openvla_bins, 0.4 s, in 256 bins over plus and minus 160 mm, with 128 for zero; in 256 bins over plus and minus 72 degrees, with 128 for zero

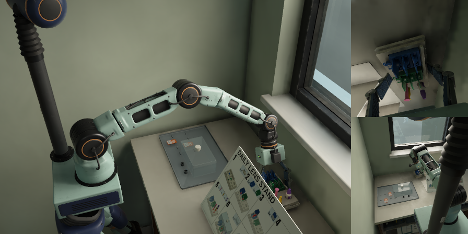R 394 289 1433, 17 97 19, 94 -22 25, 107. Base. Camera 1110, -4 -82 -58

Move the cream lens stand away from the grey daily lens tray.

134 144 117 128 128 128 180 128 128 128
